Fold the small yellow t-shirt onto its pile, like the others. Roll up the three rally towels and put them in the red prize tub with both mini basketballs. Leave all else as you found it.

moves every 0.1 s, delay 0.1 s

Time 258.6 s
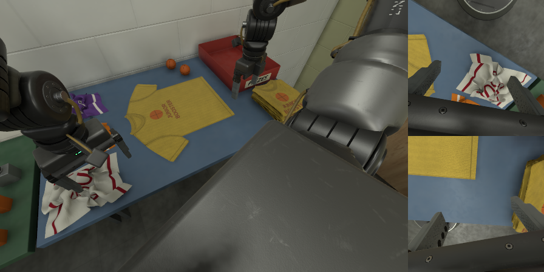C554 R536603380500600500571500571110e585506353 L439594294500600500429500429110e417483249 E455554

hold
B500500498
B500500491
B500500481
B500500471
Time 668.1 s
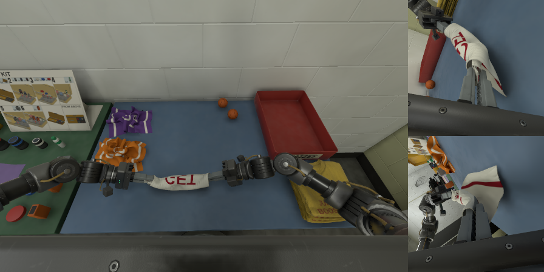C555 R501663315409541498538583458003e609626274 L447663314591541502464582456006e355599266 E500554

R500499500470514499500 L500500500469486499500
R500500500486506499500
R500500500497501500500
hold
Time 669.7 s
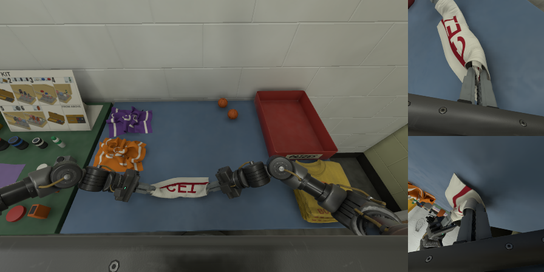C555 R501673307425566498553559439003e605628276 L447673305575566502450559436006e355599265 E500554

hold
hold
hold
hold
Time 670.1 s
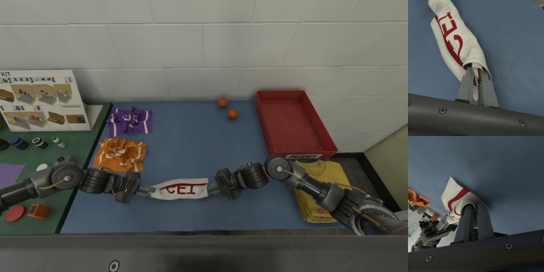C555 R501674306427568498555558440008e605627276 L447674305573568502448558437009e355599265 E500554

R500500500500500500509 L501500500500500500511
hold
hold
hold
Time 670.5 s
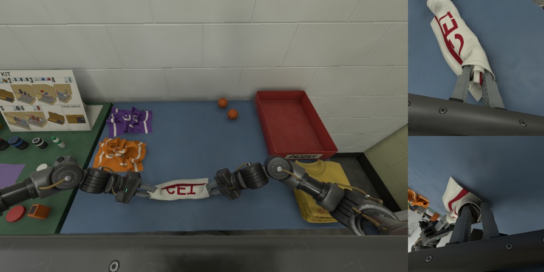C555 R501674306427568498555558440017e605627276 L447674305573568502448558437020e355599265 E500554

L499500500
R502500500 L498500500
R505498500501500500500 L495498500500501500500
R509496500502498500500 L492496500502502500500
R511494500503497500500e511492502 L489494500503503500500
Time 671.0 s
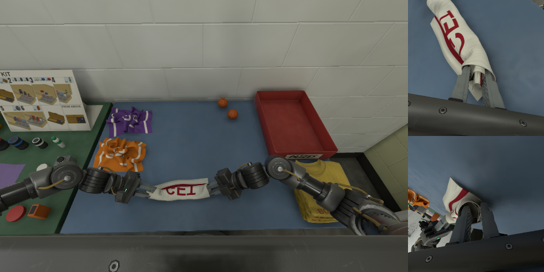C555 R502673306427568498555558440017e607627276 L446673305573568502447558438020e354598265 E500554

R512494500504497500500e512491503 L488494499504503500500
R512493500507494500500e512492502 L488493500507506501500
R511492500512489500500 L489492499512512501500
R511490501516485500500 L489490500516516501500
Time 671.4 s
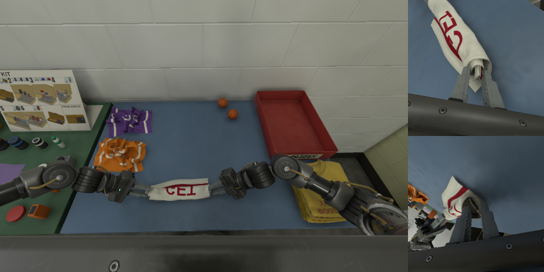C555 R507671306427568498559562449017e612623277 L441671305573568502443562447020e352594263 E500554

R511490500518483501500 L489490499518517500500
R510492501515486501500 L491492500515514500500
L496496500
R501499500502498500500
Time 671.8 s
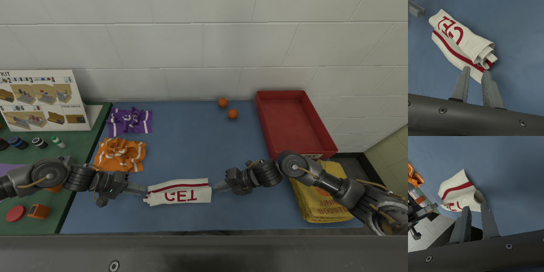C554 R511667307427568499566571477017e616620277 L437667305573568502434571474020e349590262 E500554

L500500500
hold
hold
hold
R500499500517485501500 L500499498517515500500
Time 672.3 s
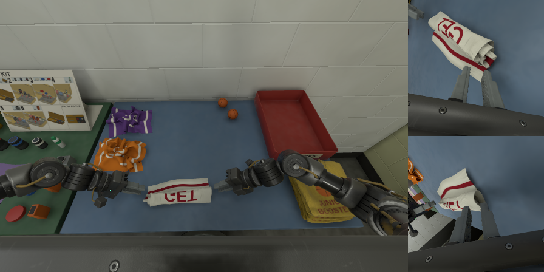C555 R511667306427568498567571477017e615620277 L437667305573568502434571474020e349590262 E500554

R500499499533469502503 L499499497533531500500
R501498499543460503500 L499498497543539500500
R501498498543461503504 L499498497543539500503
R501498499544461503500 L499498497544540500500
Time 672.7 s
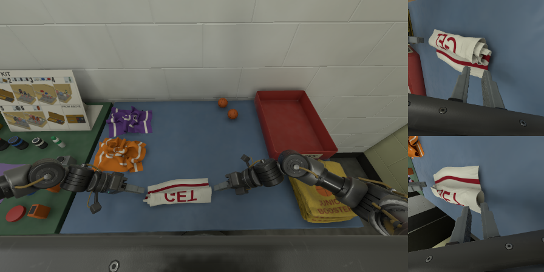C555 R511667306426567498562570535021e617618278 L437667304574567502436570532020e349589262 E500554

R500499498544461503500 L499498497544540500500e498494501
R500498499545461503500 L499499496545539500500
R500499499545461503503 L499499497545539500500
R500498499546462503500 L499499497545539500500
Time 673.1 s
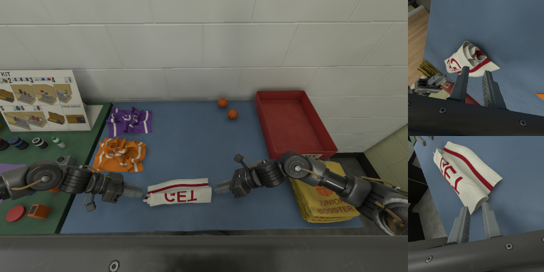C555 R511666306424565498524531592024e619617279 L437666302575566502471530591023e348587261 E500554

R501499498545462502500 L499498497545538500500
R501498498545462503500 L499498496545538500500
R500498499545462503503e505492505 L499498496545538500503
R500498499545463503500 L499498497545537500500
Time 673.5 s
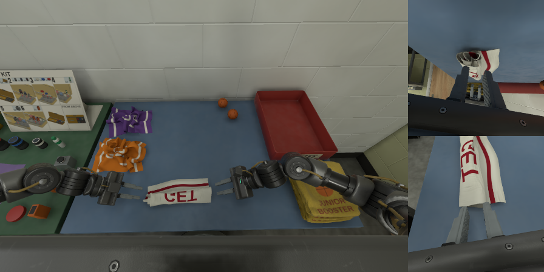C555 R511666305423564498473471592027e620614280 L436666301577564502522470593023e347586261 E500554

R500498499546463503500 L499499497546538500503
R500498498546464503500 L499498497545537500500
R500499498546464503513 L500498497546537499509
R498501498547464503500 L503500497547537499500e499497502
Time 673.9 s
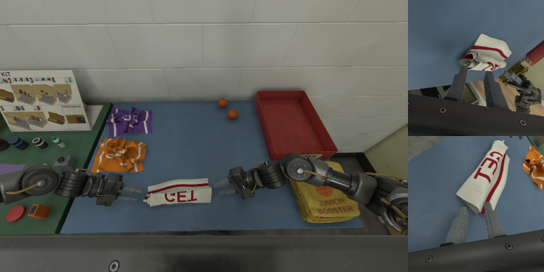C555 R511665305422562498441427534033e622612281 L436665300578562502557427537035e347584260 E500554

R496503498549462504511 L506503497549537499510
R494503498549462504500 L507504497549537499500
R493503499550463504511 L507504497549537499509
R493503498550464504500 L507503497550537499500
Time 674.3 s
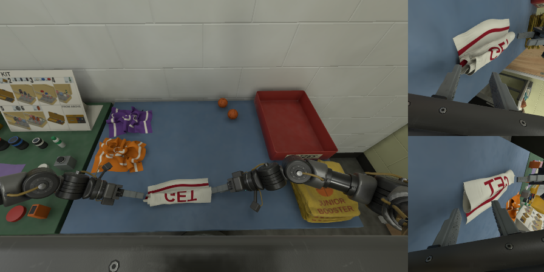C555 R509666304420560498449429452057e621612282 L438666299580560502554429455054e347585262 E500554

R494504498550464504512 L508503497551536499509
R494504498550465504500 L508504497551536499500
R494504498548467504500 L507504498548533499500
R496502498532478503500e499498505 L505502498532522500500
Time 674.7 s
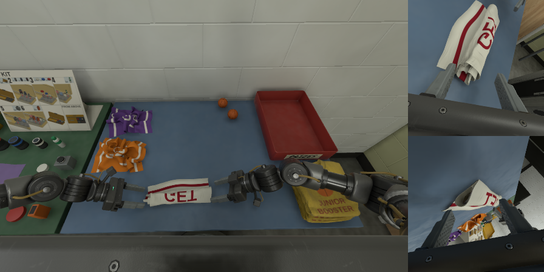C555 R507668303418557498489480403074e620613283 L441668298582557502516481403066e348587263 E500554

R499500500514491501500 L502501499513509500500
R500500500
hold
hold
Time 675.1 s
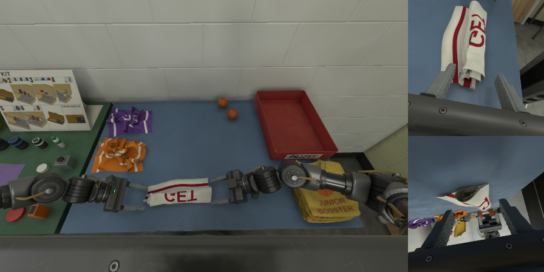C555 R506668303417556498502501400074e620612284 L442668297583556502502500400066e348587263 E500554

R497504500 L503503500
R493508500 L507507501
R491510500 L509510501
R491509500 L509510501
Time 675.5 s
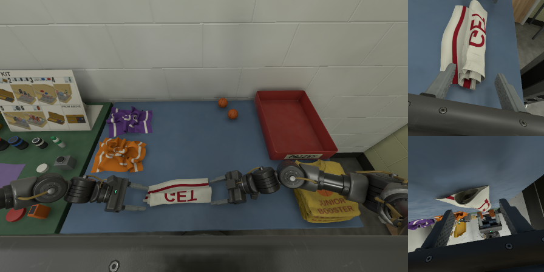C554 R504670303417556498502500400074e618614284 L443670298583556502503500400066e350590264 E500554

R492510500 L508511501
R492510500 L509510500
R494509500 L507509500
R496507500 L503507500
